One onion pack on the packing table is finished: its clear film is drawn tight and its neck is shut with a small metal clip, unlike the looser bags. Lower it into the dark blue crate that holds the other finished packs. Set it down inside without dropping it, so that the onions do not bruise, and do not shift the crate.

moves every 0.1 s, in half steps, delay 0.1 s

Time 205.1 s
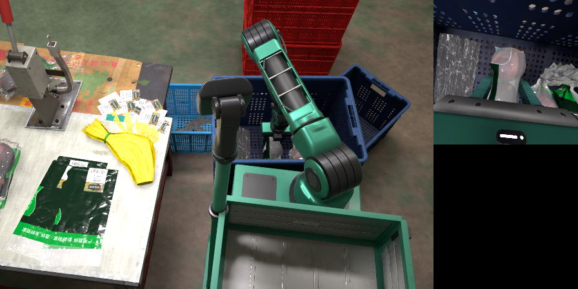C558 R576906501500599516600500502062e543738489

hold
R498494499
hold
hold
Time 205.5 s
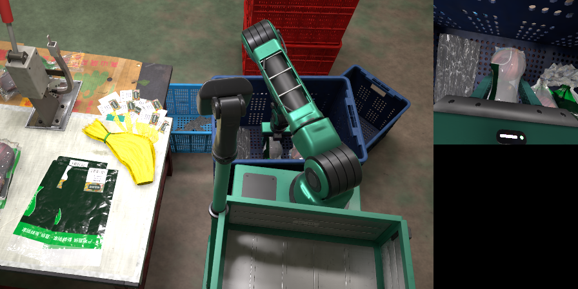C558 R576906502500599516600500502062e543738489

hold
hold
hold
R501498498
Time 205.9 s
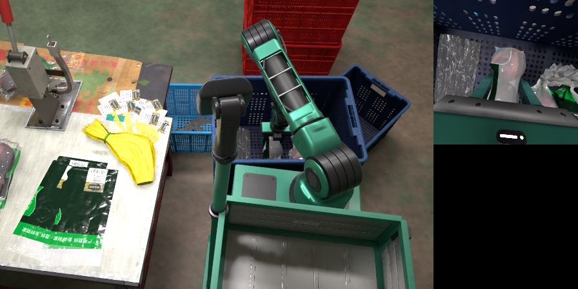C558 R576906502500599516600500502062e543738489

R501502498
R501506498
R500506500
R500506500
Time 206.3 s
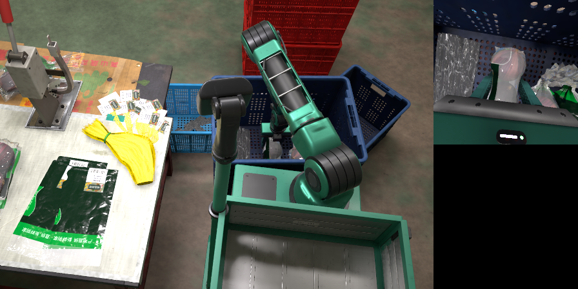C558 R576907502500599516600499502062e543739489

R500506500
R499508497
R499508497
R501494498
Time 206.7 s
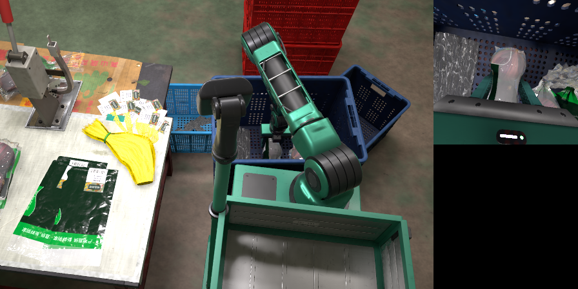C558 R576909502500599516600499502062e543741489

hold
R501498498500500500506
hold
hold
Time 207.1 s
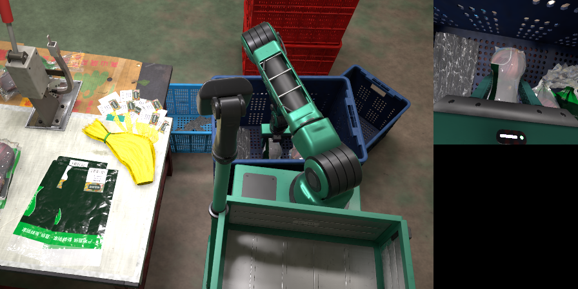C558 R576909502500599516600499502062e543741489

hold
hold
R499498497
R499502497500500500539
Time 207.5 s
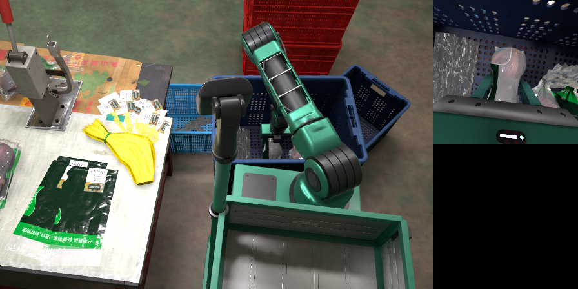C558 R576909502500599516600499502061e543741489

hold
hold
hold
hold
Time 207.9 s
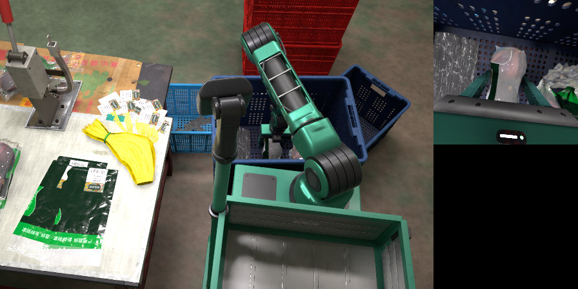C558 R576909502500599516600499502100e543741489

hold
R500494500
R500476500
R501452498
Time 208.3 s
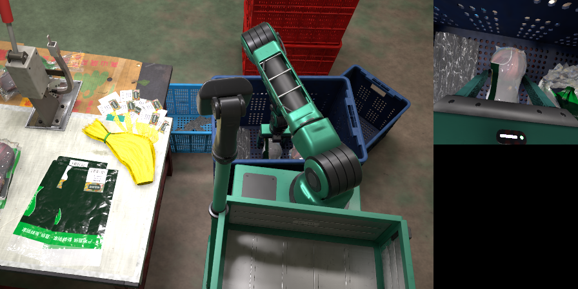C558 R576908502500599516600499502100e543741489

R500426500
R500408500
R500394500e508414480
R501392498e508412473
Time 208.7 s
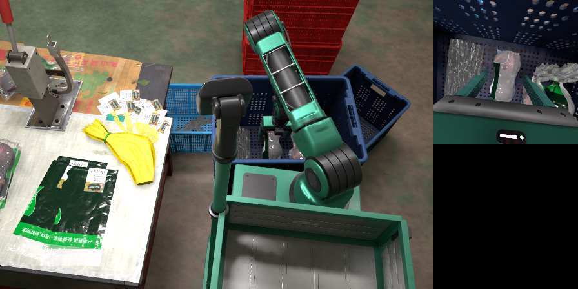C558 R576892502500599516600499502100e544727487

R501390498e512410468
R501386498e516408463
R501384498e518408457
R501388498e519412453
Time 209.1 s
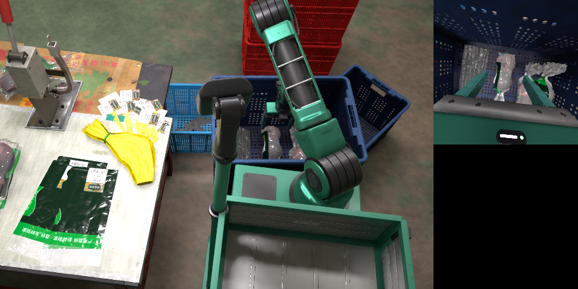C558 R576869502500599516600499502100e545704478

R500386500e521414448
R500388500e522418444
R501388498e525422441
R500386500e526426437
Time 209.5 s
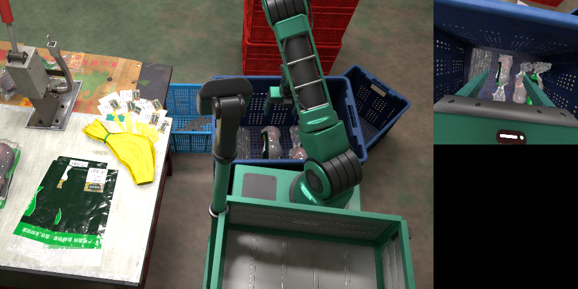C558 R576846502500599516600500502100e549682463

R501386498e529432434
R500388500e529440434
R500402500e527454446
R500412500e524466455
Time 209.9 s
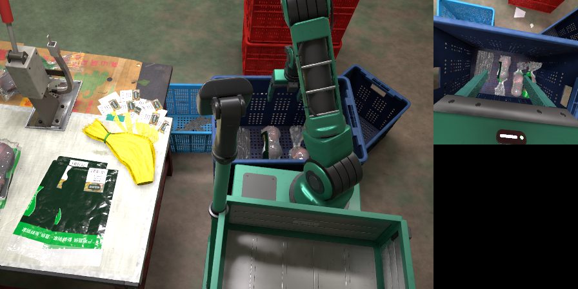C558 R576822502500599516600500502100e555663445

R501426498e518476468
R499444497e511488485
R501468498e503502505
Re495512522
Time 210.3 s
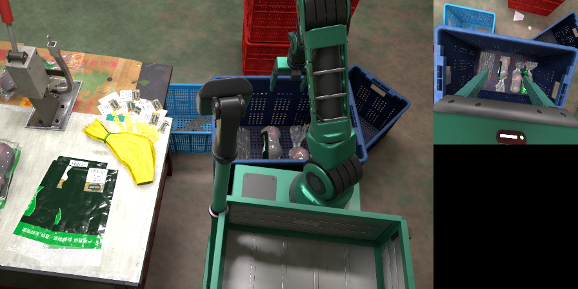C558 R576809502500599516600499502100e561654431

R499498497
hold
hold
hold
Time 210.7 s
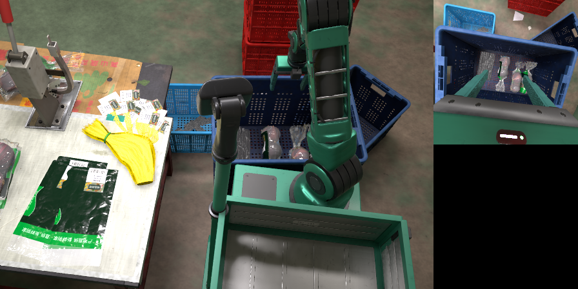C558 R576808502500599516600499502100e562653430

hold
hold
hold
hold
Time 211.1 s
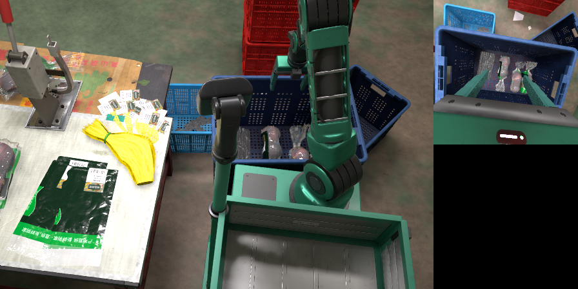C558 R576808502500599516600499502100e562653430

hold
hold
hold
hold
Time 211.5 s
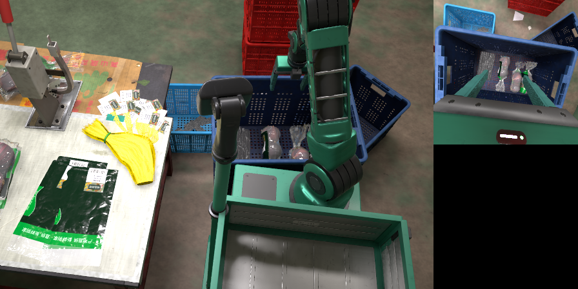C558 R576808502500599516600499502100e562653430

hold
hold
hold
hold
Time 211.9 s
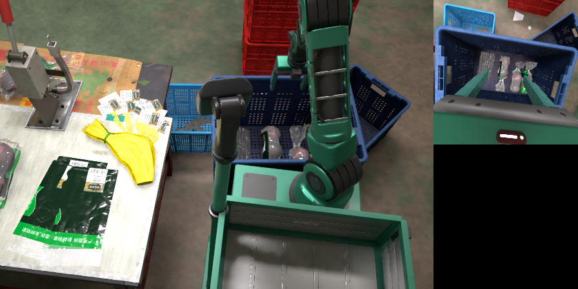C558 R576808502500599516600499502100e562653430

done
